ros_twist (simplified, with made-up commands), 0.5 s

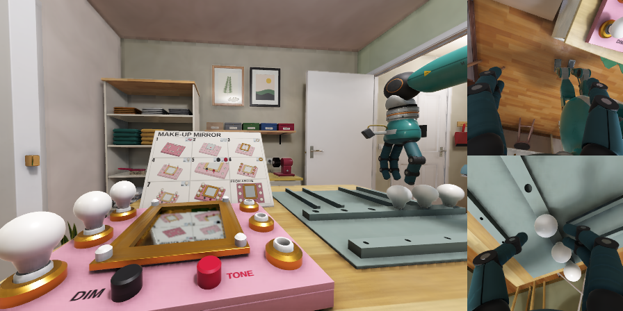R 424 -588 111, 0 1 -100, 77 -64 -1, 55, tips 0 -36 145, 12 35 146, -12 36 146. L 320 301 218, 0 0 -100, 0 -100 0, 126, tips 0 75 145, 12 -74 147, -12 -74 147. Base. Head -20 2. Camera 186 -31 177, 94 -34 -3, -34 -94 0

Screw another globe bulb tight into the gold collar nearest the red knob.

right_twist: {linear: {x: 0.002, y: -0.001, z: -0.035}, angular: {x: -0.02, y: -0.01, z: 0.00}}
right_gripper: {position: 0.055}
right_thumb: {thumb_x: 0.000, thumb_y: 0.000, thumb_z: 0.000}
right_index: {index_x: 0.000, index_y: 0.000, index_z: 0.000}
right_middle: {middle_x: 0.000, middle_y: 0.000, middle_z: 0.000}
left_twist: {linear: {x: 0.000, y: 0.000, z: 0.000}, angular: {x: 0.00, y: 0.00, z: 0.00}}
left_gripper: {position: 0.126}
left_thumb: {thumb_x: 0.000, thumb_y: 0.000, thumb_z: 0.000}
left_index: {index_x: 0.000, index_y: 0.000, index_z: 0.000}
left_middle: {middle_x: 0.000, middle_y: 0.000, middle_z: 0.000}
cmd_vel: {linear: {x: 0.000, y: 0.000}, angular: {z: 0.000}}
head: {pan: 0.00, tilt: 0.00}
